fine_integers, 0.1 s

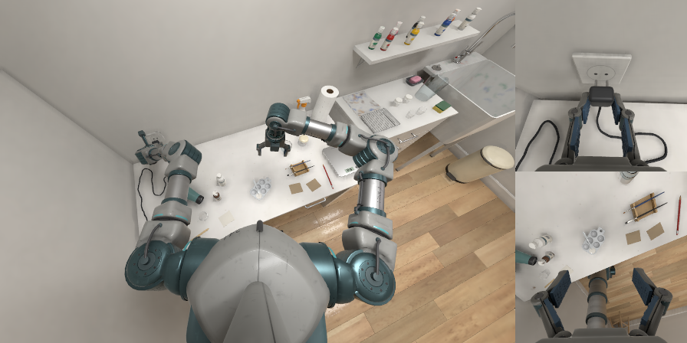R 450 -43 343, 0 0 -100, 0 -100 0, 96. L 601 606 148, 70 31 -64, 40 -92 -1, 35. Base. Head 2 64. Camera 56 5 972, 44 2 -90, 4 -100 0
45012,-4331,34272,-31413,10,27,9599,60137,60631,14795,-26399,-5474,-12237,3473,0,0,0,412,11109

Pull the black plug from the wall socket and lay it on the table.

45040,-4259,34257,-31423,5,21,9600,58207,59892,14450,-26540,-5952,-11861,0,11,4,0,413,11110
